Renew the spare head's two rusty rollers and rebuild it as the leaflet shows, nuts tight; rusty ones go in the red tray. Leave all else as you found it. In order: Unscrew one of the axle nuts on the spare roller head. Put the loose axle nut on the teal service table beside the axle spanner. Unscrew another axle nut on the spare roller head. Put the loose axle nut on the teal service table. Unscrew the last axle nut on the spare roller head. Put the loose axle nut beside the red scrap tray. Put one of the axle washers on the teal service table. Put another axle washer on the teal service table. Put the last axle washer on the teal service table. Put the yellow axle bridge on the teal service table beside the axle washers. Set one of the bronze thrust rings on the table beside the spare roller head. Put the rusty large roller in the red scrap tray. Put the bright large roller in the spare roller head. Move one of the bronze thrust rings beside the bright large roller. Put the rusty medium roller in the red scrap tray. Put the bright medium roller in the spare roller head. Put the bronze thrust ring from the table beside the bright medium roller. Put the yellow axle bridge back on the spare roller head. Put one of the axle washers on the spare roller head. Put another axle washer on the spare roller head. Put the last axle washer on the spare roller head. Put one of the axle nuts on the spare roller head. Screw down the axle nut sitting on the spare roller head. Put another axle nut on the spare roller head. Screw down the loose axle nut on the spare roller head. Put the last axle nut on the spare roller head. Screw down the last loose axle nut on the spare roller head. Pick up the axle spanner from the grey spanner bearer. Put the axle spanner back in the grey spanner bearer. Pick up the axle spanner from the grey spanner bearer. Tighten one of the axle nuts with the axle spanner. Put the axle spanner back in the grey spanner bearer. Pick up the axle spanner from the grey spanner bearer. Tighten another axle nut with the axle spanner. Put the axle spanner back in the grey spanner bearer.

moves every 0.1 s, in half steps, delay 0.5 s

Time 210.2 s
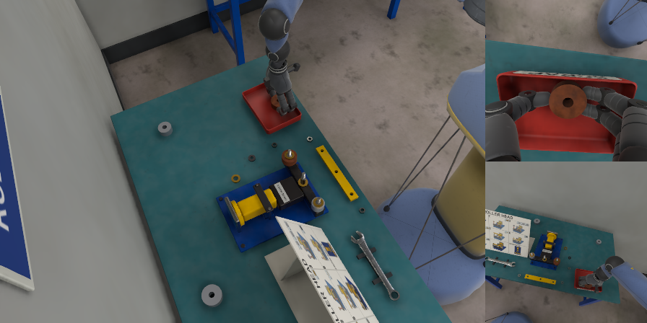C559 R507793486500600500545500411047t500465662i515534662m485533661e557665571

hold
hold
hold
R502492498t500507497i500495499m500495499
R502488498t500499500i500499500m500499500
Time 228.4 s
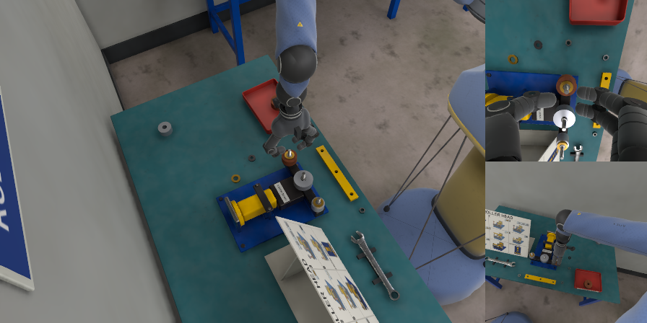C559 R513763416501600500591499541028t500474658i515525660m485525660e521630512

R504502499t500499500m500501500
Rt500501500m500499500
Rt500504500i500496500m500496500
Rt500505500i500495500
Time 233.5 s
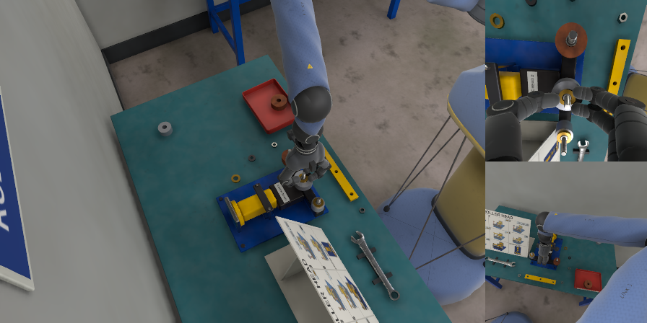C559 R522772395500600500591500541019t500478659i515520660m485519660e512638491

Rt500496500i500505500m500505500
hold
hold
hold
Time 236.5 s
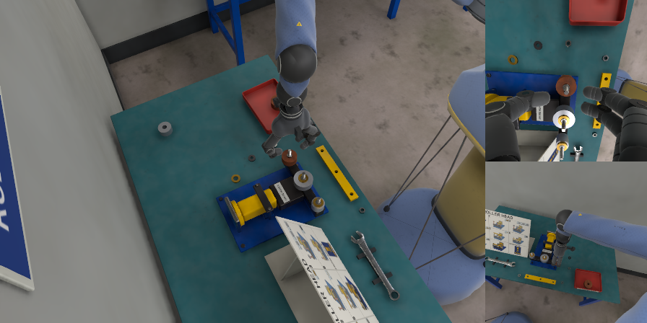C559 R513763416500600500591500541053t500462662i515537663m485537664e520634514

R504522499t500505497i500496497m500496496
R502514498t500506497i500495497m500495496
R502504498i500495497
R502500498i500496499m500496499
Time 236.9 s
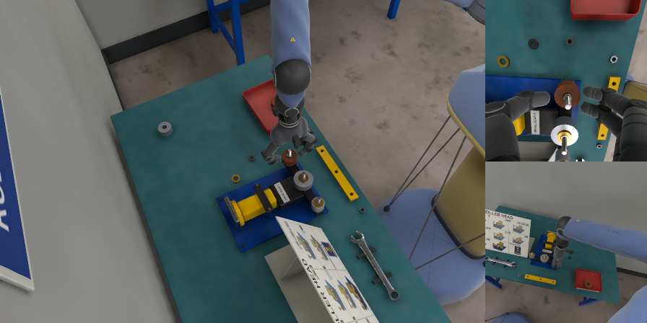C559 R512773416500600500591500541053t500462662i515537663m485537664e518639513

Ri500495500m500495500
R502500498t500495502i500495500m500495500
Ri500499500m500499500
Rt500508498i500498499m500498499
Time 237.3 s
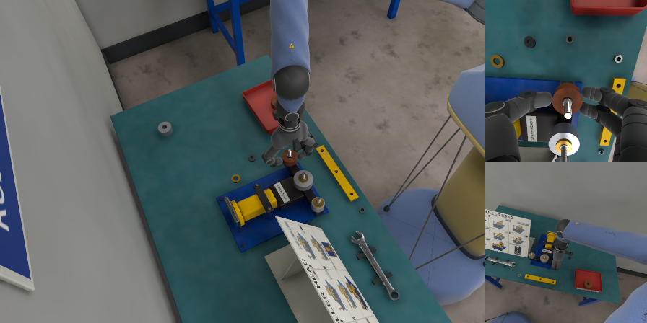C559 R512776416500600500591500541043t500467659i515533660m485533660e517642512

Rt500515494i500494497m500494497
Rt500518493i500491496m500491496
Rt500513494i500490496
R504494501m500490496
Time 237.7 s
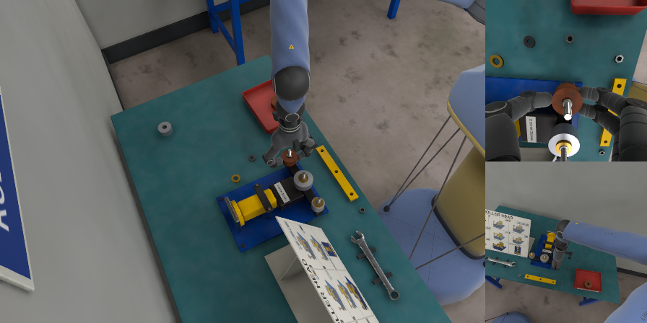C559 R512777416500600500591500541043t500464660i515529660m485529660e517642512

R504478501t500512495
R502458498
R502446498e512468512
R504442499
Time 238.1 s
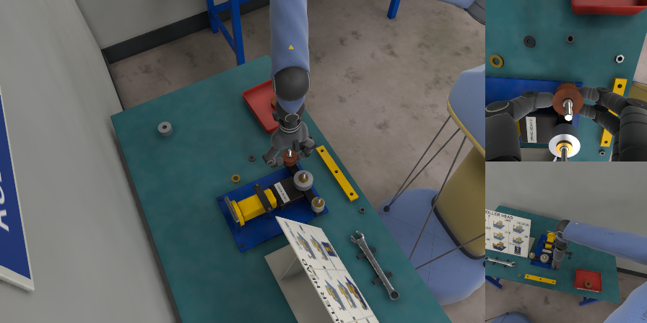C559 R512777416500600500591500541037t500470659i515529660m485529660e517642512

R502438498
R502444502
R495456519502502500500
R489470541502510500500
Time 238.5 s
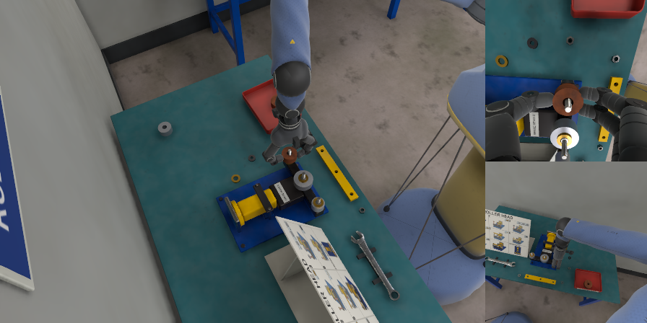C559 R512770416500600500591500541037t500470659i515529660m485529660e519638513

R482480566500536500500e532506571
R479488586500562500500e540518586
R475492595500576500500e545526589
R475496595500580500500e546530583
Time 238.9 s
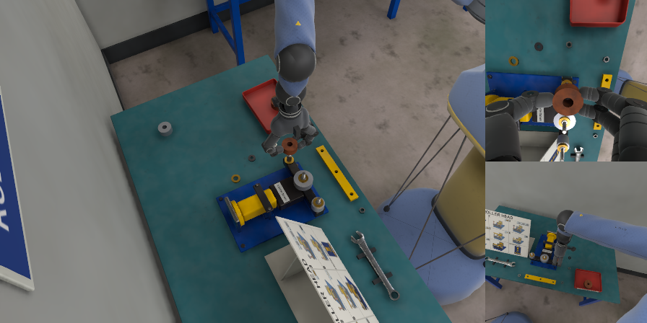C559 R512759418500600500592500540037t500470659i515529660m485529660e522632517

R474496593500582500500e549528582
R473496593502582500500e548530575
R475496595502582500500e549532570
R475498593502580500500e549534568
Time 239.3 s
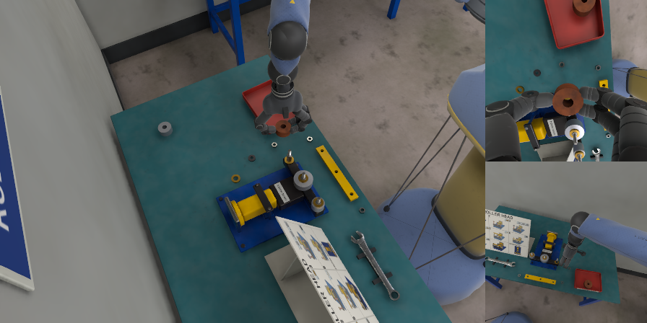C559 R506757436500600500600500500037t500470659i515529660m485529660e531635535

R474514589502572500500e544540561
R478536579502560500500e535538545
R484560558502536500500e519536528
R492574535502514500500e505538515
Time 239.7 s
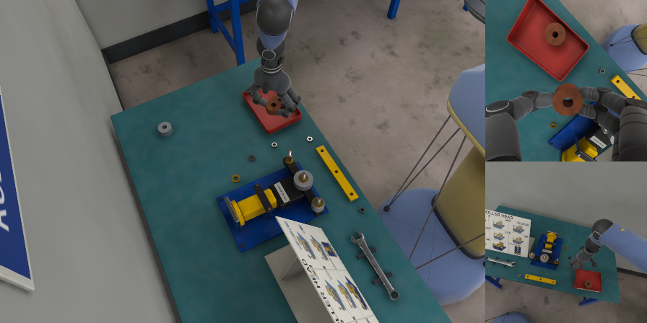C559 R500757458500600500580500440037t500470659i515529660m485529660e542641553

R497566520e499528506
R498546510500500502500e500516502
R501520504e503512505
hold
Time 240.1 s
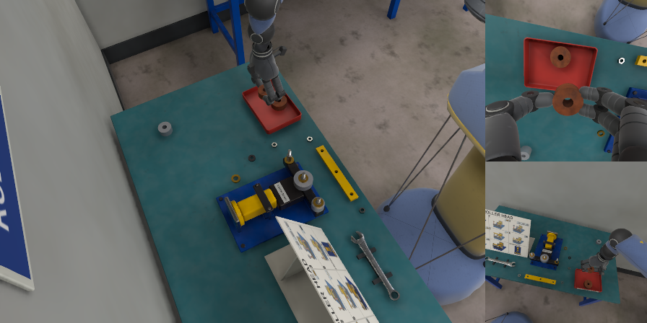C559 R495766475501600500547499412037t500470659i515529660m485529660e550649563

hold
hold
hold
hold
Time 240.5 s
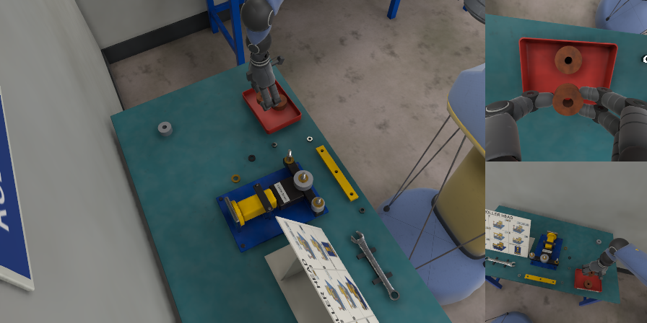C559 R494777479501600500545500411037t500470659i515529660m485529660e549654563

hold
R501494496
hold
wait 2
R504510501
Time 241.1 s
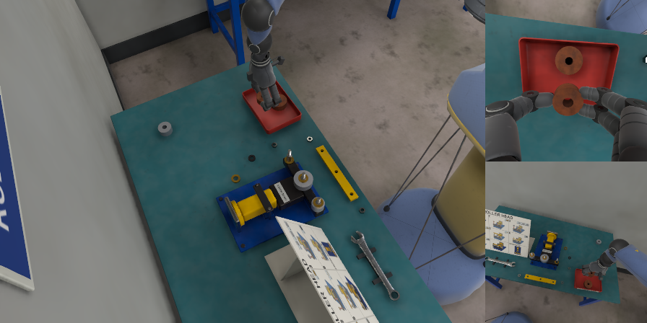C559 R494777479500600500545500411037t500470659i515529660m485529660e550654563

R504526501
R502536500e494526499
R500538500e496536501
R502534500
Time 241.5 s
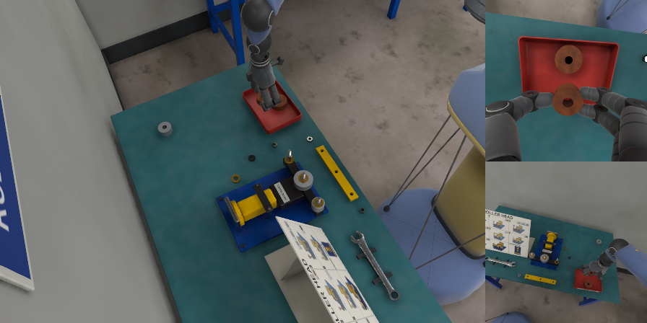C559 R494777479500600500545500411037t500470659i515529660m485529660e549654563

R504526499
R504520499
R504518499
R502510498
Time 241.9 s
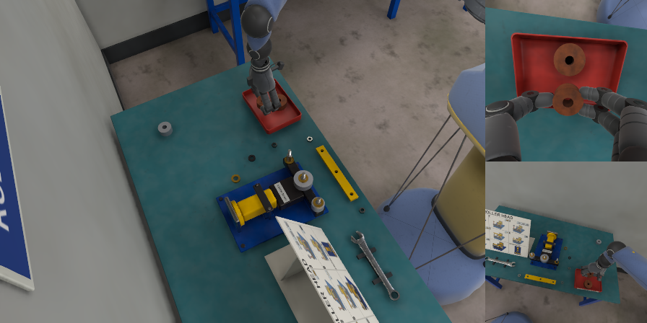C559 R494785479501600500545500411037t500470659i515529660m485529660e548658562

hold
hold
hold
hold
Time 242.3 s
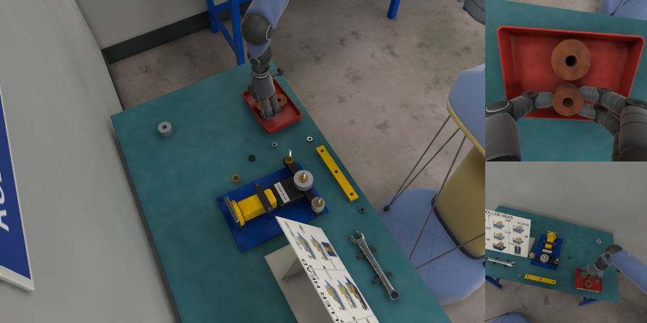C559 R494792479501600500545500411037t500470659i515529660m485529660e547661562

Rt500509497i500492497m500492497
R502492498t500503499i500497499m500497499
R502490498t500499500i500501500m500501500
R502490498t500498500i500502500m500502500
R504492499t500497500i500503500m500503500
Rt500496500i500504501m500504501
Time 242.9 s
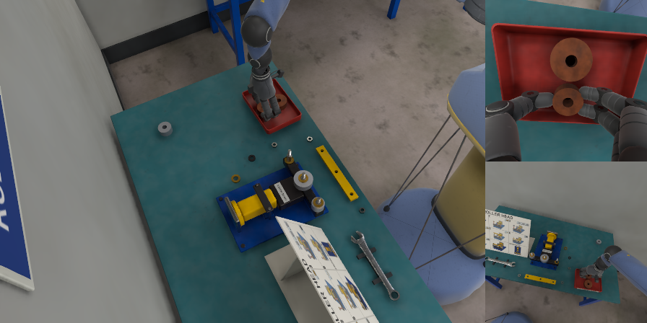C559 R494792479500600500545500411037t500470659i515529660m485529660e547661562

R502496498t500494503i500506503m500506504
hold
R502496500i500503503
R502488500t500499501i500501501
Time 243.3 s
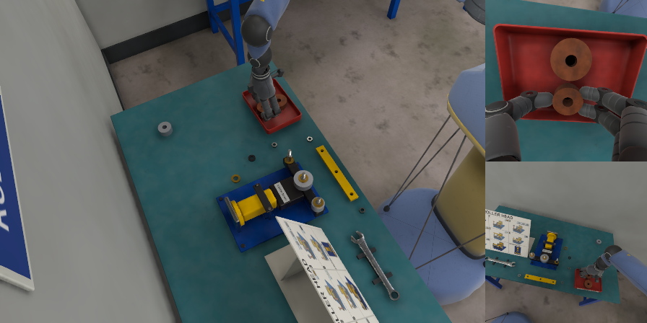C559 R494791479500600500545500411041t500467660i515531660m485531660e547661562

R502478498
R504470499
R502466498
R492458497
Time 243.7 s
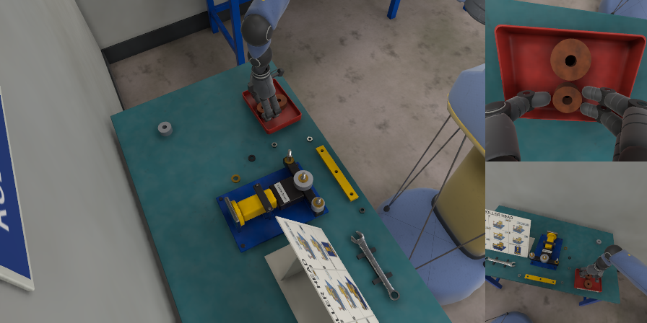C559 R494791479500600500545500411052t500462662i515536663m485537663e547661562

R479452494e494480491
R455450490
R434450484
R416468483502502500500
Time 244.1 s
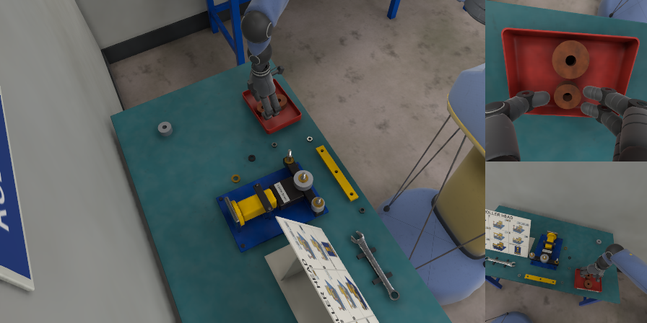C559 R494786479500600500545500411053t500461663i515537664m485537664e548660563

R406488481e450484440
R404498479502502500500e448484436
R404496479
R404496481500502502500
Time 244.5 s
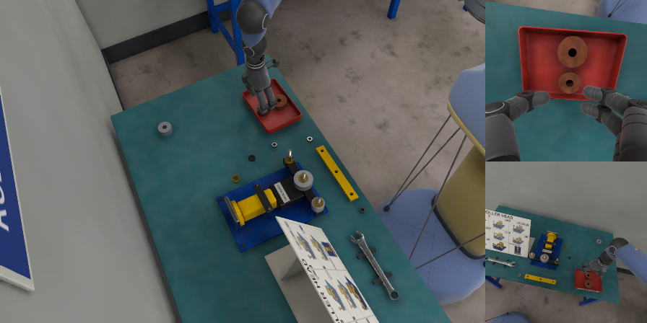C559 R486776478500600499545499411053t500461663i515537664m485537664e545655559

R404496481
R406496481502502502500e452498425
R404496479e451502418
R402496479501502504500e452508414
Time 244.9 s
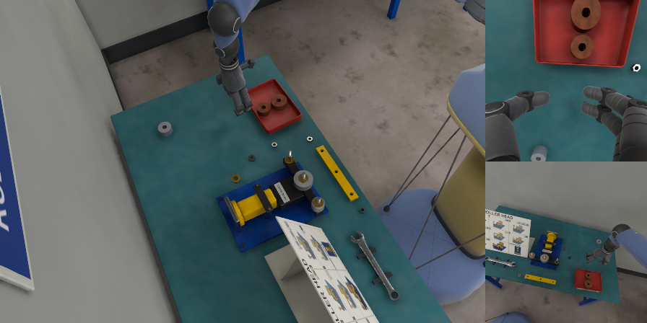C559 R465774474501600500544500410053t500461663i515537664m485537664e534652545

R404498481e455510411
R404496481
R404496481502502502500
R408502482
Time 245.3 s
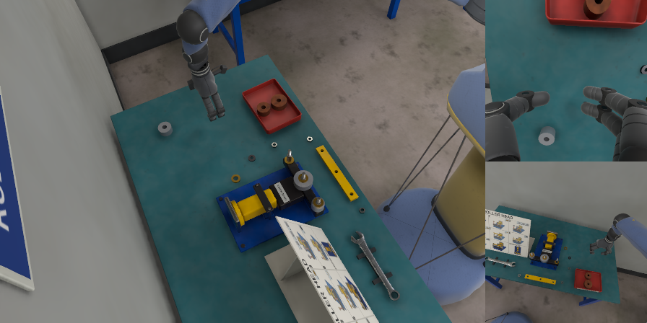C559 R443774470502600500543499410053t500461663i515537664m485537664e523651529

R416510481
R439516487501502504500
R463518491
R486512500
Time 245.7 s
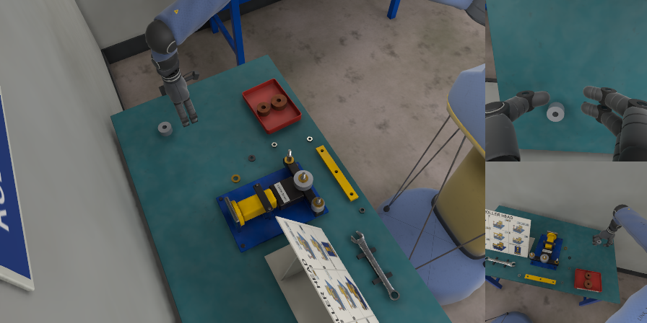C559 R421774465502600500542499409053t500461663i515537664m485537664e513654508

hold
hold
hold
hold
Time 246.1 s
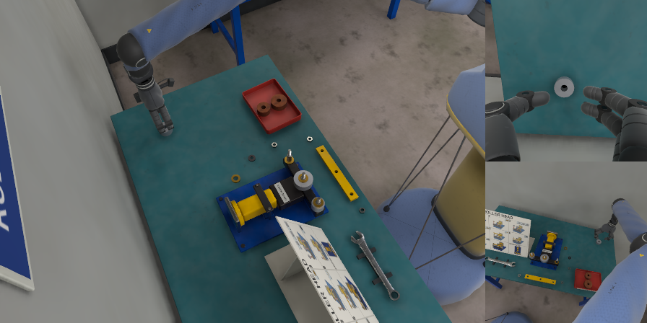C559 R405777462501600500540499408053t500461663i515537664m485537664e508661488

R502498498
R506506501
R511518504
R513530504
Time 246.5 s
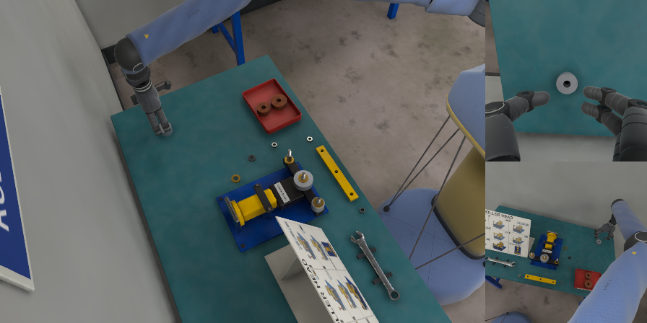C559 R403779462500600500540500408053t500461663i515537664m485537664e507662488

R513536504
R511534504
R508528501
R506524499
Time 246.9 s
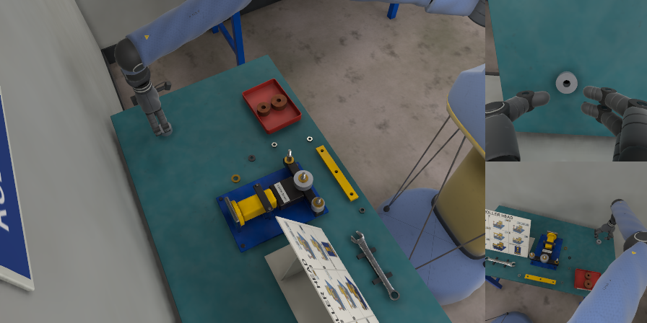C559 R403780462500600500540500408053t500461663i515537664m485537664e508663489

R504520499e496522477
R504514501t500506496i500495496m500495496
R504506499
R504502499i500495497
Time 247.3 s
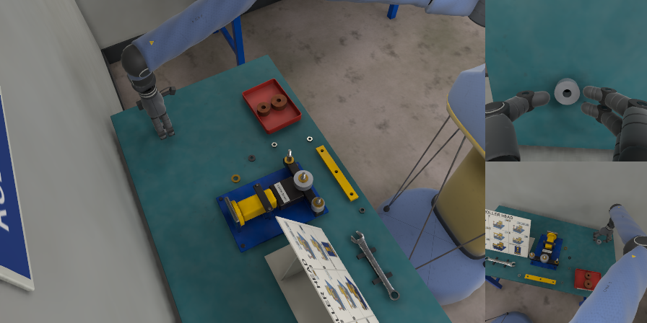C559 R405788463500600500540500408053t500461663i515537664m485537664e508668490

R504500501i500496499m500497499
Rt500495503i500495500m500495500
R504498499t500495503i500495500m500495500
R504498499i500501500m500495500
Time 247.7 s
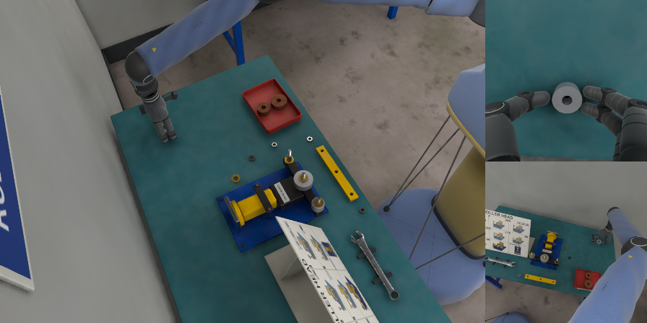C559 R405793463500600500540500408048t500464661i515535662m485535662e507669490

Ri500502500m500495500
Rt500500499i500499500m500499500
Rt500506497i500495499m500497499
Rt500511495i500491497m500494497
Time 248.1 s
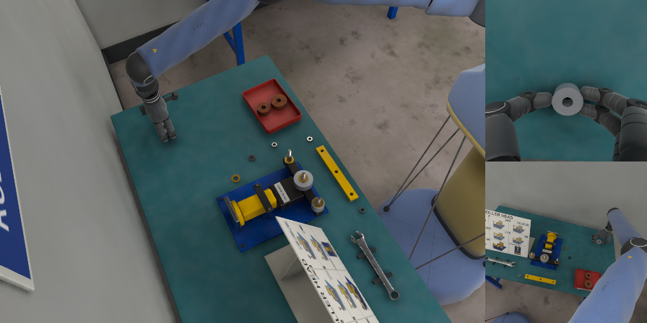C559 R405794463500600500540500408043t500465660i515530660m485530660e507669489

Rt500514494i500490496m500491496
hold
R506494501t500513495i500489497m500489497
Rm500489496
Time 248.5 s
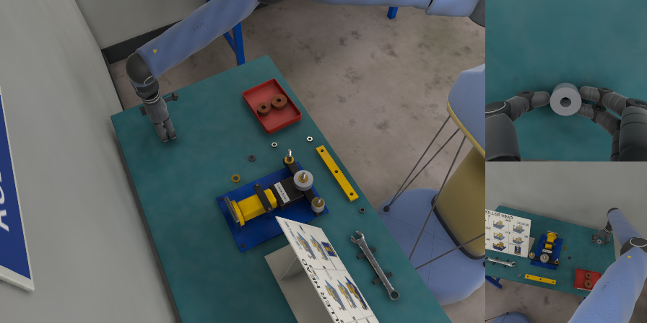C559 R405794463500600500540500408043t500462661i515530660m485526660e507670489

Ri500488496
hold
hold
R504484499
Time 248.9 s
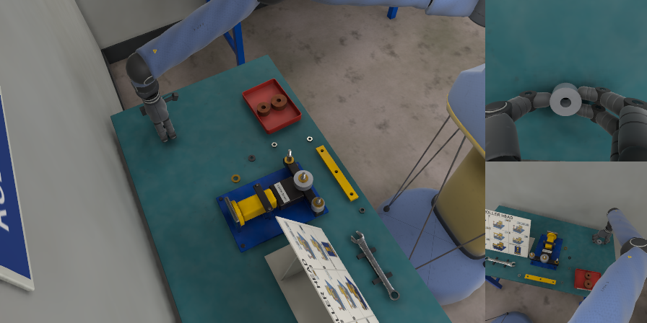C559 R405794463500600500540500408037t500467659i515527659m485525659e507670490

R506470499
R509454497
R511436496
R514414492
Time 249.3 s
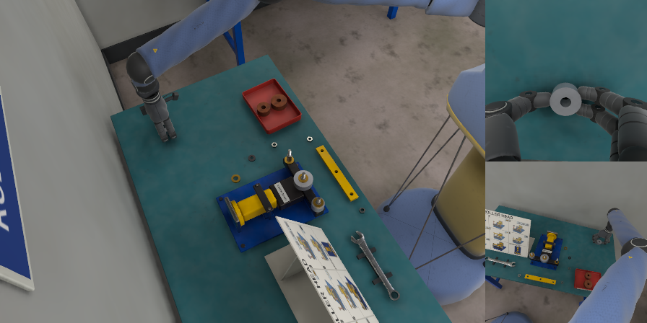C559 R406794464500600500540500408036t500467659i515526660m485525660e507669490

R519398493
R528392491500496498500
R537396484500490498500e512440512
R557414474500480498500
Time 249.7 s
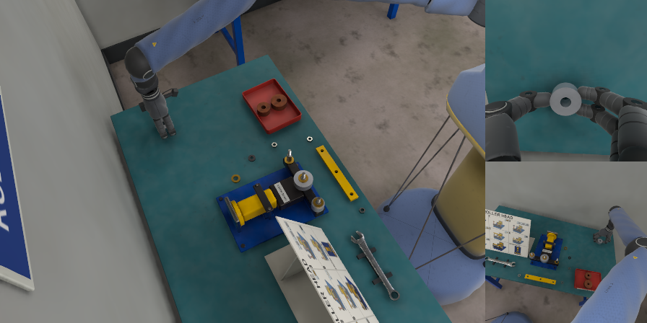C559 R406786463500600500540500408036t500467659i515526660m485525660e508664494

R579434467500470498500
R594460460500460498500
R601482457500456498500
R603494455500454498500e518484536
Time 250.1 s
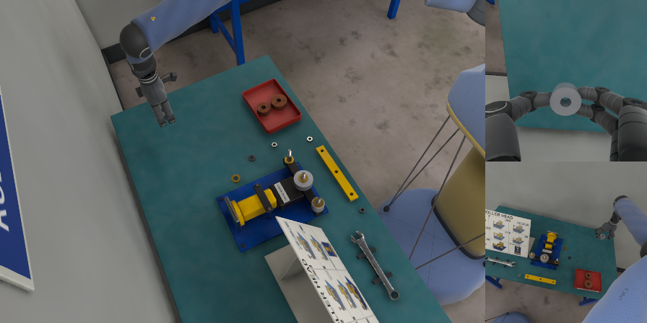C559 R412764461499600500544500410036t500467659i515526660m485525660e512649501

R603496455498452498500e515486529
R604494453499452496500e514486523
R606496454501454496500e511490518
R604496453500454498500e509492516
